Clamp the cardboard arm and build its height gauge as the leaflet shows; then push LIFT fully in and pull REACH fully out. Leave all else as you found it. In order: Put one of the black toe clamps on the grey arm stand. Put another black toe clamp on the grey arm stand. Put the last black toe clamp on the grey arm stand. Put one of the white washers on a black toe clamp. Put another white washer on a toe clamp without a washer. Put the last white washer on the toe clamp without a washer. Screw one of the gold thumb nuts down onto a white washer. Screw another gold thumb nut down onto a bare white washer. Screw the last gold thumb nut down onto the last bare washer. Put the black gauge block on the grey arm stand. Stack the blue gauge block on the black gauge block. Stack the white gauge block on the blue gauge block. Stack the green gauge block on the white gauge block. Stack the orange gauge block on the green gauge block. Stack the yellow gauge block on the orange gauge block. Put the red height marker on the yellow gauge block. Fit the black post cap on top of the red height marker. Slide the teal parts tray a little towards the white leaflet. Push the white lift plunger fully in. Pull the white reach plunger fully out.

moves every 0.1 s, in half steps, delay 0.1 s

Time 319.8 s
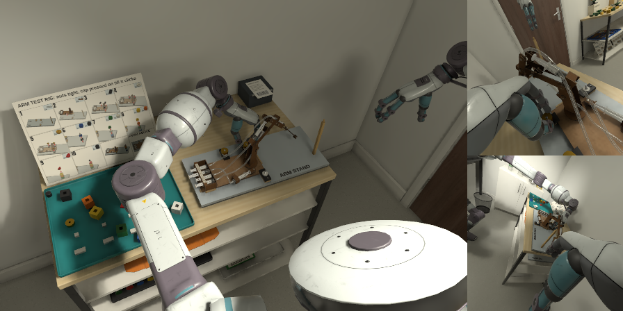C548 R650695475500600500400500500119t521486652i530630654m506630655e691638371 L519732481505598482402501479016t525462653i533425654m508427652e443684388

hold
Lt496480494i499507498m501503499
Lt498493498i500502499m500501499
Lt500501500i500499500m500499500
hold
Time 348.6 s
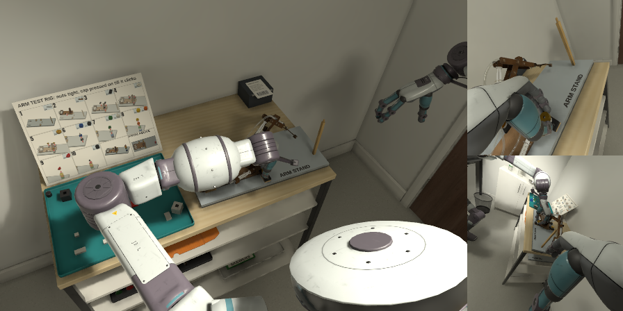C548 R650695475500600500400500500119t521486652i530630654m506630655e691639371 L536732447499600500473500404017t522462652i533425653m509423653e424681375

L501496507502578496500t500480494i499506498
L501496507502574496500
L501498507501574498500t500481494i499504498m499505498
L503496508501572498500t499483495i499503499m500504498
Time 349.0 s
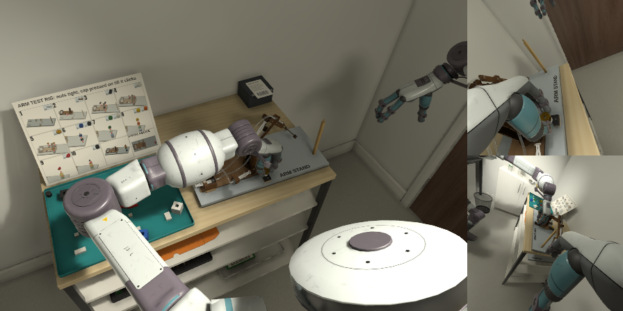C548 R650695475500600500400500500119t521486652i530630654m506630655e691638371 L536732448499600501425500434017t523462653i533425653m509424653e419681370

L504496506499572497500t499484495m500503498e521516517
L504496506499574497500t499486496i500503499m500502499
L504496506501560498500t499494499i500502500m500501500
L504496506501536498500t500501500i500501500m500501500
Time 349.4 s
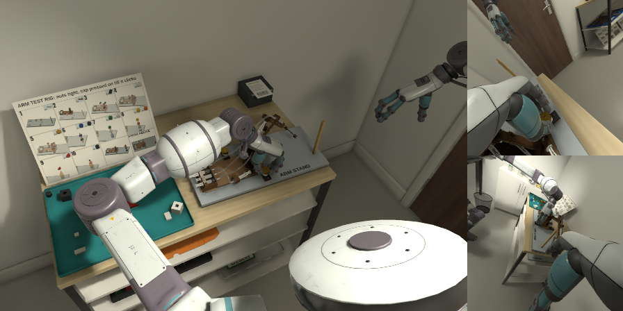C548 R650695476500600500400500500119t521486652i530630654m506630655e691638370 L536732448500600501402500482018t523462653i533425653m509424653e423685373

L505496504500494500500i499500500m500499500e501492503
L503498503500452500500t499500499i500499499e476474484
L499500502500430500500t499499499m500498500
L498500499501428498500i500499500
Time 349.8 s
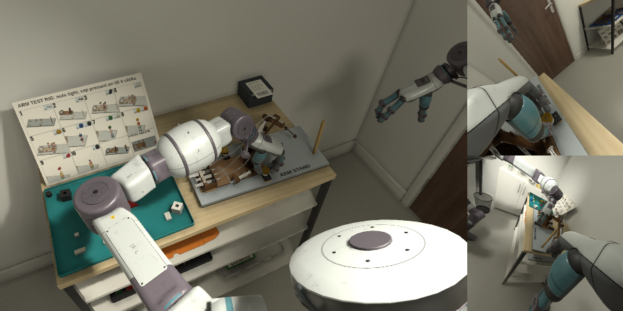C548 R650695476500600500400500500119t521486652i530630654m506630655e691638371 L536732449500600501405500468023t523466653i533423653m509423653e423684374

L501498498501432498500t500497500
L501500498501434498500t501497500e490478492
L501500498502430501500i500501500e502502501
L501500498502424501500t501496499e513528510
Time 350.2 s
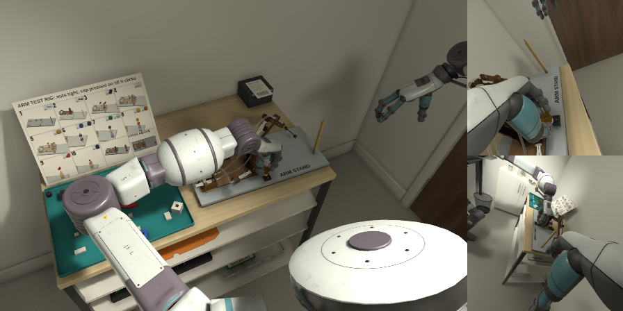C548 R650695476500600500400500500119t521486652i530630654m506630655e691638370 L536732448501600500434501425023t522466653i533423653m509422653e419679370

L501502498502418501500
L500502500501412503500t501497499
L500500500501420503500t500500501i500496501m500500501e550498542
L503500499501446503500t500497500i500498501m500498501
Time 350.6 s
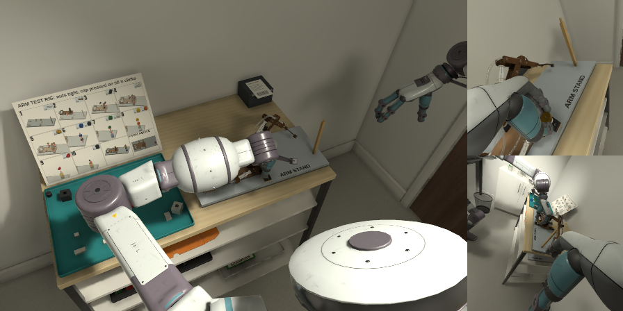C548 R650695476500600500400500500119t521486652i530630654m506630655e691638371 L536732448502600500491500400022t522465653i533423653m509422653e424684375

L503500499500488504500t501485497i499504499m500504499
L500500500500542504500t503474492i499511497m499509496
L499500502501578503500t503474491i499511496m499510496e453498461
L498500504500586500500t502476492i499509497
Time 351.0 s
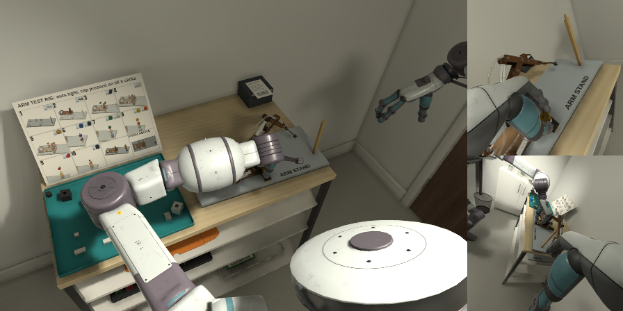C548 R650695475500600500400500500119t521486652i530630654m506630655e691638370 L536732448500600500485500401018t523462653i533424653m508424653e426683377

L498498506501584498500t500479494i499507498m500507498
L500498506501578498500t498481494e476500479
L501498507499574497500m501506498
L501498507499572497500t497483495i499505499m501504499
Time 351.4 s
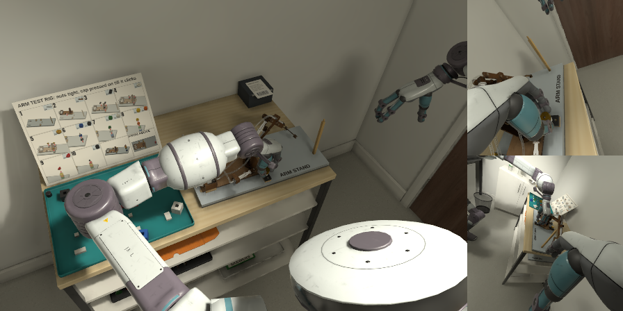C548 R650695475500600500400500500119t521486652i530630654m506630655e691638371 L536732448499600501431500427017t524462653i534425653m508425653e419683370

L502498505501572498500t497485496i499504499m500503499
L504498506501574498500t496487496i499503499m500502499
L504498506499572497500t497490497i499503499m500502499e532518526
L504498506499554497500t499496499i500501500m500501500
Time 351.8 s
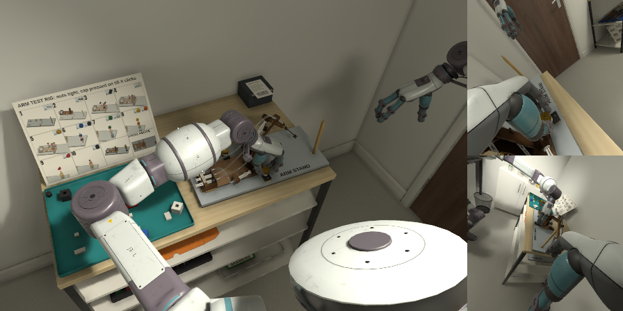C548 R650695475500600500400500500119t521486652i530630654m506630655e691638371 L536732448500600502404501473018t524463653i534425654m509425653e422686372

L505498504500532500500t501500500i501500500m500499500
L503498503500514500500t501500500i500499500
Lt499500500m500498500
L504500502500502500500t499500499i499498500m500498500
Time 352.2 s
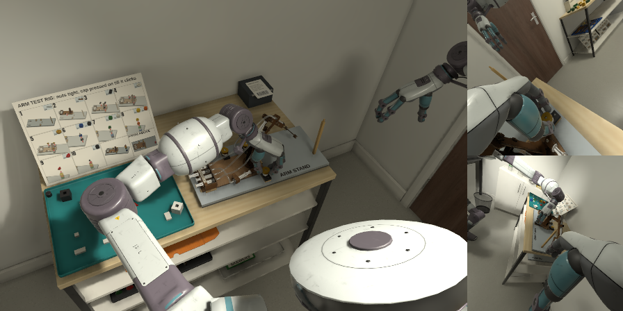C548 R650695476500600500400500500119t521486652i530630654m506630655e691638370 L536732448501600501400501493021t525465654i534423654m509424653e426688376

Lt499500499i500498500m500497500
L502500501500496500500t499500499m500498500
L501500503500468500500t498499499
L501500503500438500500e469474476
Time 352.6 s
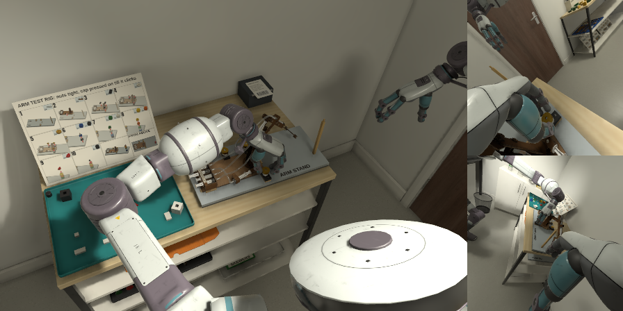C548 R650695476500600500400500500119t521486652i530630654m506630655e691638370 L537732449501600501401501489025t525467653i534421654m509421653e426688376

L500500500500426500500t499497500
L501500498501428498500
L501500498501428498500
L501500498502428501500t502496500
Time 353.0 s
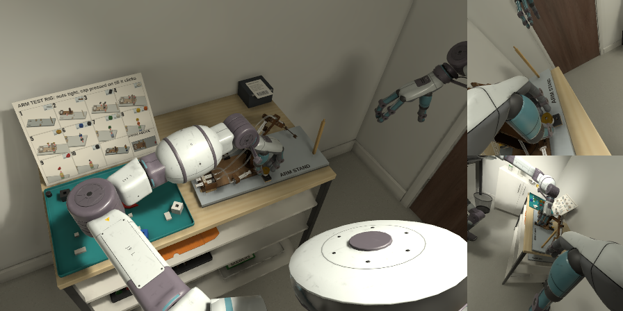C548 R650695475500600500400500500119t521486652i530630654m506630655e691638371 L536732449500600500420500440026t522468653i534421654m509421653e420683371

L501500498502426501500
L503500499502420501500t503495499e517516516
L501502498502412501500
L500502500501410503500t499497500i500499501m500499502
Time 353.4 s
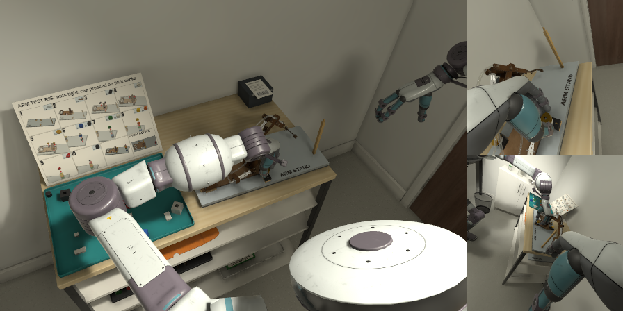C548 R650695475500600500400500500119t521486652i530630654m506630655e691638371 L536732448501600500467500406024t523466653i534421654m509421653e421683372

L502500501501432503500t498500500m500498501
L502500501501466503500t499493499i499501500m500501500
L500502500501522503500t501483495i499506498m500506497
L502502501501570503500t503474492i498511496m500510496
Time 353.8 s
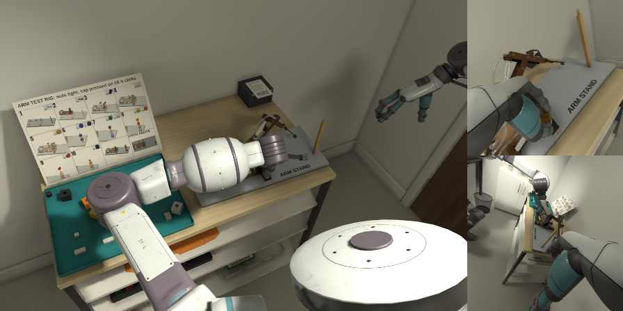C548 R650695476500600500400500500119t521486652i530630654m506630655e691638371 L537732448501600501504501400024t521466653i534421654m509421654e429685378

L498500504500588500500i499509497e453498461
L498498506500586500500t501476492i499506498m500509496
L500498506501578498500t500477493m500509497
L501498507501574498500e488500488
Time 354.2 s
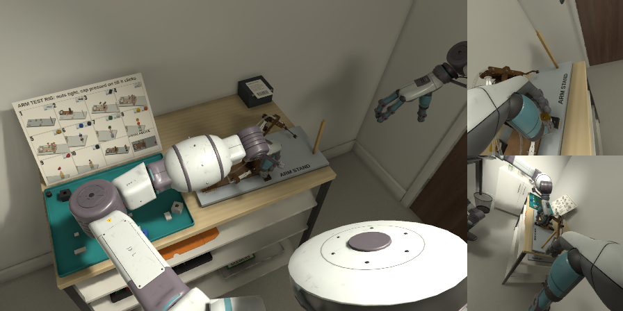C548 R650695475500600500400500500119t521486652i530630654m506630655e691638370 L536732448499600501445500416017t524462652i533427652m509424653e421685372

L501498507501574498500t498478493i499504499m499507498
L501498507499572497500t497480494m499506498
L503498508499572497500t496482495i500503500m500505498
L503498508499574497500t496485495i500502499m500504498
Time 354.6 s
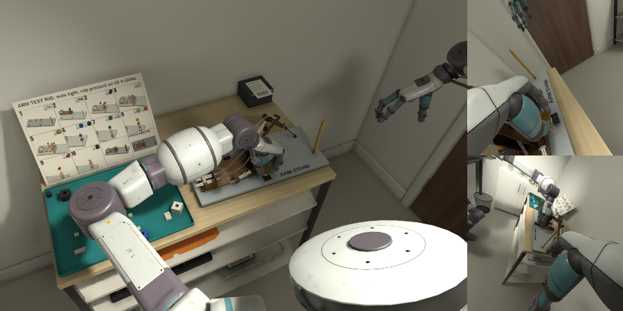C548 R650695475500600500400500500119t521486652i530630654m506630655e691638370 L536732448500600501410500457017t524462653i533426653m508424653e421686371

L503498508501560498500t498493498i500501499m500502499e532514526
L504498506501536498500t500500499i499500500m499500500
L504496506500494500500t499500500i499499500m500499500
L502498505498452499500t499500500i500499500
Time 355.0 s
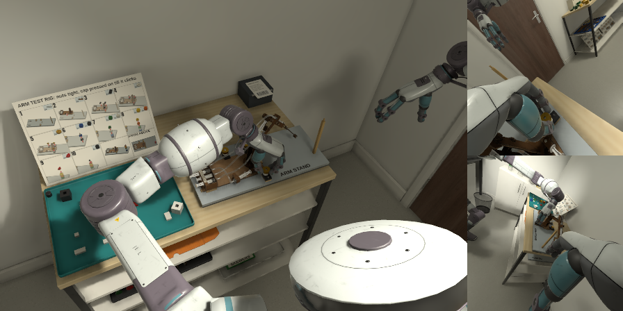C548 R650695476500600500400500500119t521486652i530630654m506630655e691638371 L537732448501600502401501490020t525465653i533425653m508424653e426690375

L499498502500430500500t499499500i500499500m500498500e469472476
L498500499500428500500i500499500m500498500
L501500498501430498500
L500500500503428499500t501497499
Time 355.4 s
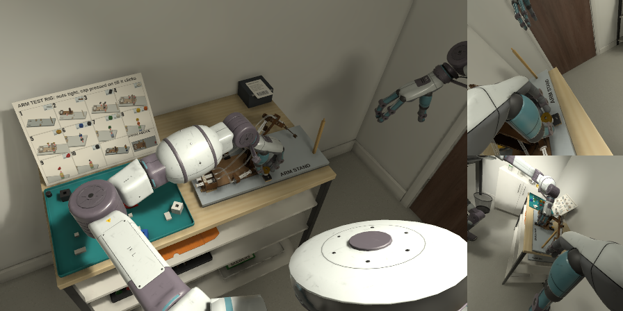C548 R650695475500600500400500500119t521486652i530630654m506630655e691638370 L537732449500600500418500443023t524467653i533424653m508422653e421685372

L500502500502426501500e501486503
L501502498500426500500
L501500498499420502500t501497499e529522525
L499500497501410503500i500501500
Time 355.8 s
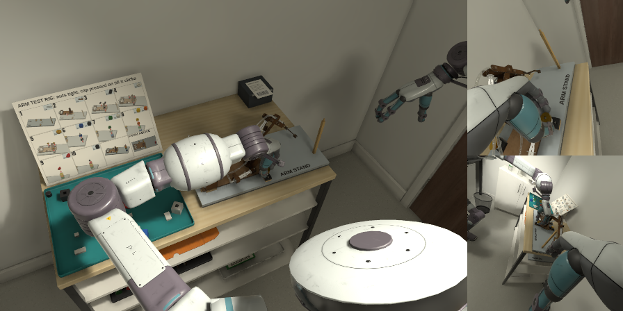C548 R650695475500600500400500500119t521486652i530630654m506630655e691638371 L536732449501600500461501408023t524466653i533423653m508422653e421683372

L498502499501420503500t497501500i501495501m501501501
L500500500501450503500t497496500i501498501m501500501
L500502500500500504500t499485496i500504499m500505498
L500502500500554504500t502474492i499512497m499510496
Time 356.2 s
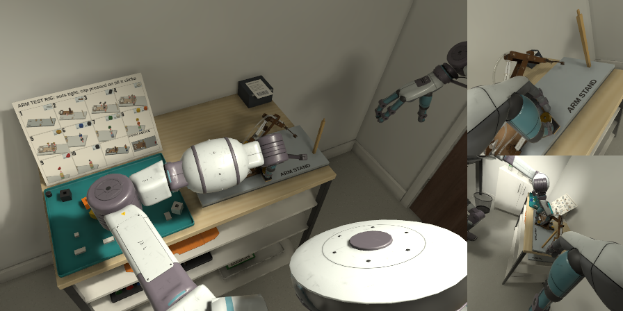C548 R650695476500600500400500500119t521486652i530630654m506630655e691638371 L537732448502600501506501400023t522464653i534420654m509422654e429687378

L499500502499586502500t502473491i498511496m499511495
L498500504500590500500i499509498m499512496e455498462
L498498504501584498500t500477493m500511496
L500498504501578498500t500478493i499508498m500510496
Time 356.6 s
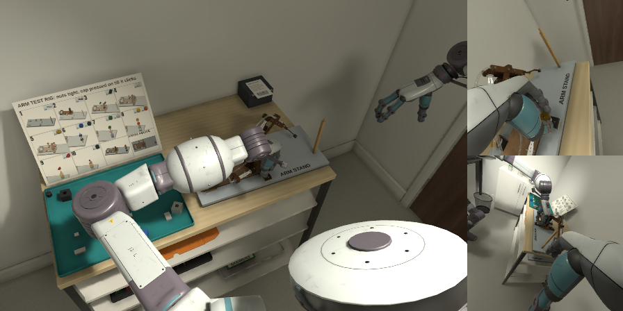C548 R650695475500600500400500500119t521486652i530630654m506630655e691638370 L537732448499600501449500414016t524461652i533425653m508423653e422687373

L500500506499574497500t499480494i499506498m500508497
L500498504499572497500t498483495i499503499m500506498
L502498505499572497500t498487496i499502499m500504498e516512513
L504500506499576497500t497489497i499501499m500504498
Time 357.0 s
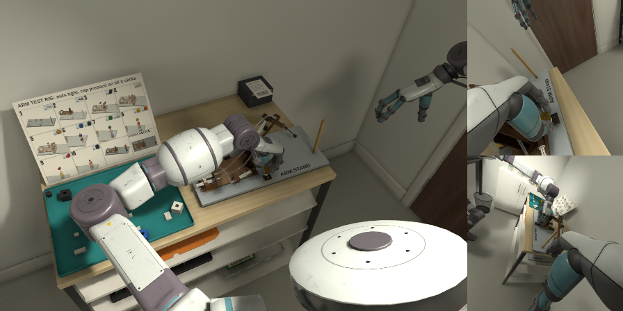C548 R650695475500600500400500500119t521486652i530630654m506630655e691638370 L536732448500600501412500453017t524462653i533425654m509423654e421688371

L504498506501566498500t499494498m500502499
L504498506501544498500t500499500i500501500m499500500
L502498505498506499500t500499499i501500500m500499500e505498504
L503500503498460499500t499499499i501499500e481478488
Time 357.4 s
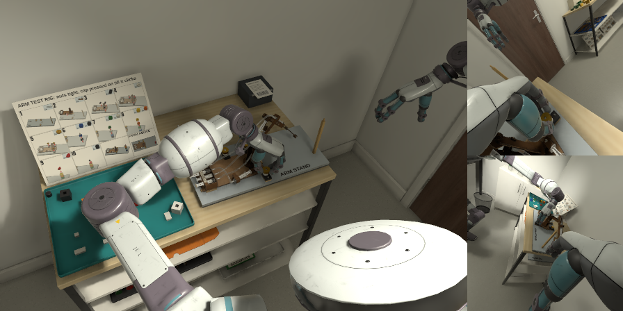C548 R650695476500600500400500500119t521486652i530630654m506630655e691638371 L537732449501600502401501490020t525465653i533425653m509424654e426692375

L502500501500432500500t498499499m500498500
L501500498500426500500i500498500m500498500
L501500498500428500500t500499500i500498500m500498500
L500500500501430498500m500498500
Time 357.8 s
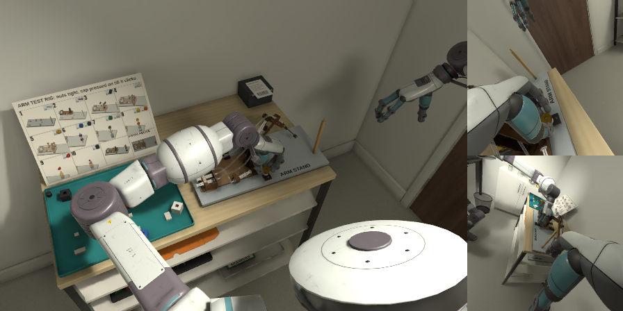C548 R650695475500600500400500500119t521486652i530630654m506630655e691638370 L537732449500600500417500445024t522467653i534423653m509422654e421687372

L501500498503428499500t502498500
L499500497502426501500
L499502497501422503500e525492523
L501502498501414503500
